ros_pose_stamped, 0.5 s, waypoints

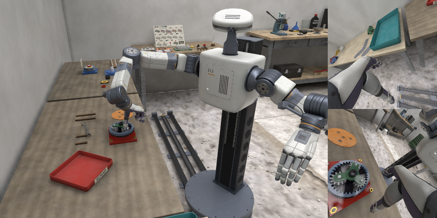R 488 -235 101, 0 0 -100, -99 -15 0, 96, tips 15 -12 123, 23 103 125, 6 105 125, -10 41 66, -22 39 60. L 409 473 188, 0 0 -100, -100 0 0, 96, tips 15 12 123, 21 -106 124, 4 -106 125, -13 -107 122, -28 -104 102. Base. Camera 1121 652 705, -62 -65 -44, -72 69 -1
right_pose: {position: {x: 0.4878, y: -0.2352, z: 0.1007}, orientation: {x: -0.757, y: 0.654, z: -0.001, w: 0.001}}
right_gripper: {position: 0.0960}
right_thumb: {thumb_x: 0.0154, thumb_y: -0.0117, thumb_z: 0.1230}
right_index: {index_x: 0.0231, index_y: 0.1030, index_z: 0.1252}
right_middle: {middle_x: 0.0060, middle_y: 0.1054, middle_z: 0.1254}
right_ring: {ring_x: -0.0102, ring_y: 0.0405, ring_z: 0.0657}
right_little: {little_x: -0.0217, little_y: 0.0388, little_z: 0.0596}
left_pose: {position: {x: 0.4088, y: 0.4726, z: 0.1878}, orientation: {x: -0.707, y: 0.707, z: 0.000, w: 0.000}}
left_gripper: {position: 0.0960}
left_thumb: {thumb_x: 0.0150, thumb_y: 0.0120, thumb_z: 0.1231}
left_index: {index_x: 0.0211, index_y: -0.1056, index_z: 0.1242}
left_middle: {middle_x: 0.0040, middle_y: -0.1062, middle_z: 0.1253}
left_ring: {ring_x: -0.0126, ring_y: -0.1069, ring_z: 0.1215}
left_little: {little_x: -0.0281, little_y: -0.1044, little_z: 0.1022}
base: {forward: 0.0000, left: 0.0000, turn_left: 0.000}

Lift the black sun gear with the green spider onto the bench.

right_pose: {position: {x: 0.4895, y: -0.2452, z: 0.1024}, orientation: {x: -0.809, y: 0.588, z: -0.001, w: 0.000}}
right_gripper: {position: 0.0701}
right_thumb: {thumb_x: 0.0150, thumb_y: 0.0084, thumb_z: 0.1243}
right_index: {index_x: 0.0242, index_y: 0.0922, index_z: 0.1251}
right_middle: {middle_x: 0.0060, middle_y: 0.0909, middle_z: 0.1253}
right_ring: {ring_x: -0.0104, ring_y: 0.0406, ring_z: 0.0649}
right_little: {little_x: -0.0210, little_y: 0.0397, little_z: 0.0591}
base: {forward: 0.0004, left: 0.0006, turn_left: 0.000}
